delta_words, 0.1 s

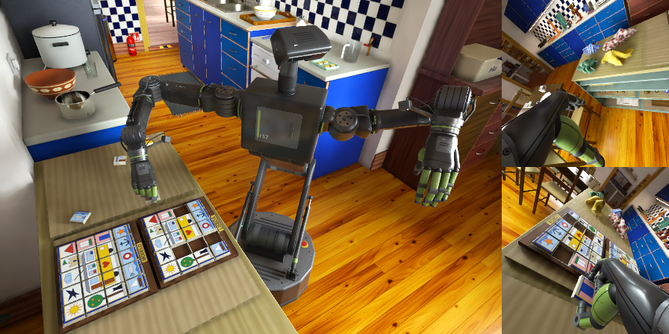R -314 757 763, -1 100 0, 41 0 -91, 27, tips 16 19 107, 16 76 107, 7 45 62, -10 42 56, -22 41 51. L 453 502 577, 0 100 0, 32 0 95, 96, tips 15 12 123, 21 -106 124, 4 -106 125, -13 -107 122, -28 -104 102. Base. Camera 813, 3 62 78, 100 -4 0

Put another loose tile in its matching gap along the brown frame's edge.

R right 50 down 2 near 16 ccw 2 close 15t500511497i501489497m500499501r500500500l500500500 L right 0 tipaway 0 B500500500
